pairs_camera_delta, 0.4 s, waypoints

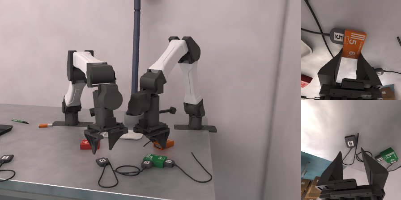R -160 162 833, 8 99 10, 81 -13 58, 56. L 37 168 972, 0 98 22, 66 17 -74, 44. Camera 411, 1 -97 -24

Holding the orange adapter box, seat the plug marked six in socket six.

R: position x=+0 y=+20 z=+9 rotation rx=+2.2 ry=-0.4 rz=+0.8 grip=-10 | L: position x=+1 y=-3 z=+0 rotation rx=+0.1 ry=+0.0 rz=+0.0 grip=+16
